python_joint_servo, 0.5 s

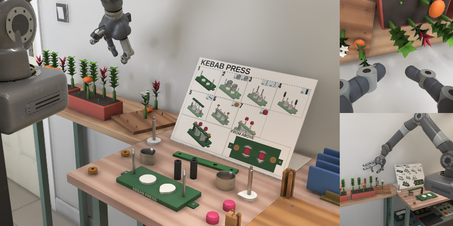R joints 2 39 16 97 -15 20 -57, 744 161 250, 44 20 -88, 28 90 34, 30, tips 0 -29 175, 30 120 161, 0 24 177, -30 122 159. Torso joints 934. Camera -544 -671 583, 85 41 -34, 44 -90 1
arm.servo_j([0.030, 0.674, 0.287, 1.700, -0.254, 0.354, -0.997])
arm.gripper.move(0.030)
arm.move_thumb(0.000, -0.029, 0.175)
arm.move_index(0.030, 0.120, 0.161)
arm.move_middle(0.000, 0.024, 0.177)
arm.move_ring(-0.030, 0.122, 0.159)
torso.move(0.934)

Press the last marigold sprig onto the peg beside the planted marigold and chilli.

arm.servo_j([0.093, 0.648, 0.296, 1.803, -0.055, 0.163, -0.767])
arm.gripper.move(0.027)
arm.move_thumb(0.000, -0.027, 0.176)
arm.move_index(0.030, 0.125, 0.157)
arm.move_middle(0.000, 0.025, 0.178)
arm.move_ring(-0.030, 0.125, 0.157)
